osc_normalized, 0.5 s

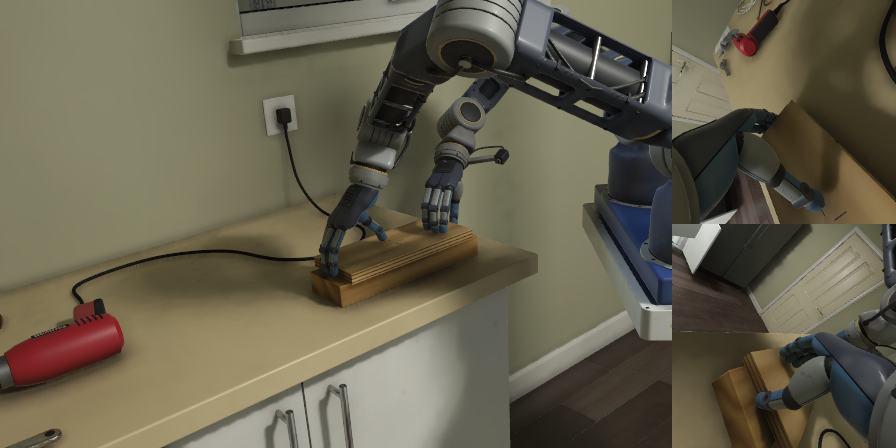R 553 -76 64, 7 26 -96, 28 92 27, 59, tips 12 4 104, 18 75 106, 3 75 105, -10 77 102. L 703 31 58, -13 -12 -98, -71 -68 18, 81, tips 13 19 99, 18 -97 99, 3 -97 101, -10 -98 98. Camera 518 1037 461, 20 -93 -32, -98 -17 -10

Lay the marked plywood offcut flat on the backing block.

[-0.108, -0.099, 0.254, 0.000, 0.000, 0.001, -0.46, 0.014, -0.127, 0.028, 0.000, 0.049, 0.000, 0.000, 0.053, 0.000, 0.000, 0.044, 0.000, 0.111, 0.110, 0.253, 0.000, 0.000, 0.001, -1.00, 0.000, 0.000, 0.000, -0.001, -0.024, -0.001, 0.001, -0.022, -0.004, 0.001, -0.019, -0.009]
